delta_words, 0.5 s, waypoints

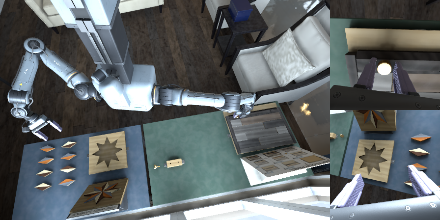R -717 989 297, 42 82 -39, -85 20 -48, 94. L 526 1276 512, 0 100 0, 100 0 1, 37. Base. Camera 1331, -3 91 41, 100 4 0

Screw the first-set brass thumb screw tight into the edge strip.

L right 0 cw 1 close 37 B500500500
